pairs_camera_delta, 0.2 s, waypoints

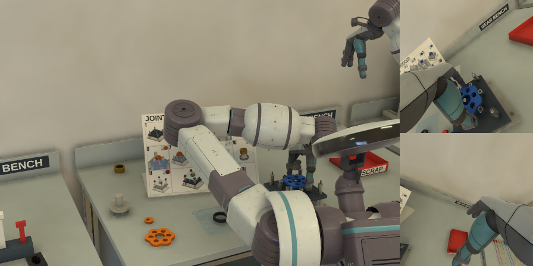R 540 -228 1834, -2 92 40, -14 -40 91, 119, tips 21 -13 152, 30 130 154, 6 130 155. L 342 156 1831, -7 92 40, 41 39 -82, 61, tips 21 -1 153, 22 -111 155, 9 -55 83. Base. Camera 959, 2 -92 -39

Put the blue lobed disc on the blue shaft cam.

R: position x=+0 y=+0 z=+0 middle middle_x=+0 middle_y=+0 middle_z=+0 | L: position x=+0 y=+6 z=+2 rotation rx=-0.2 ry=+0.0 rz=-0.1 grip=-15 thumb thumb_x=+1 thumb_y=-9 thumb_z=+1 index index_x=+1 index_y=+10 index_z=+0 middle middle_x=+0 middle_y=+0 middle_z=+1 | base forward=+0 left=+0 turn_left=+0.0
